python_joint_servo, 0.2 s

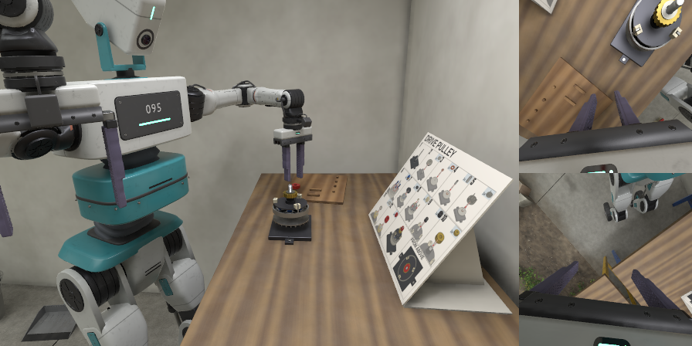R joints 138 75 -107 120 -64 109 -106, 320 -339 1101, 0 0 -100, 44 90 0, 128. L joints 73 92 -74 122 -90 89 3, 329 416 924, 0 0 -100, -47 -88 0, 43. Torso joints 360. Camera 765 -570 1273, -48 83 -30, 87 49 -5
right.servo_j([2.416, 1.314, -1.875, 2.103, -1.113, 1.904, -1.851])
right.gripper.move(0.128)
left.servo_j([1.280, 1.599, -1.292, 2.131, -1.567, 1.559, 0.047])
left.gripper.move(0.043)
torso.move(0.360)

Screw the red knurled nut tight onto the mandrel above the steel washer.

right.servo_j([2.416, 1.313, -1.875, 2.104, -1.114, 1.904, -1.850])
left.servo_j([1.221, 1.717, -1.334, 2.080, -1.582, 1.452, -0.065])
